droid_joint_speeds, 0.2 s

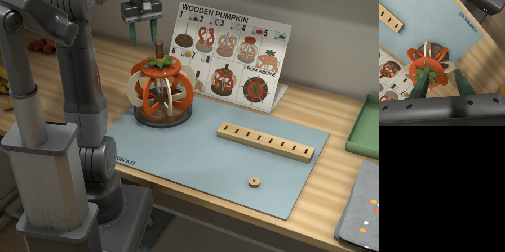R joints -2 11 83 0 85 150, 454 -49 325, 1 0 -100, -53 85 0, 50. Torso joints 413. Camera -962 -487 1137, 77 17 -61, 20 -98 -2

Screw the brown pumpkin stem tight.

[-0.01, -0.04, 0.04, 0.00, 0.00, 0.01, 0.54, 0.000]
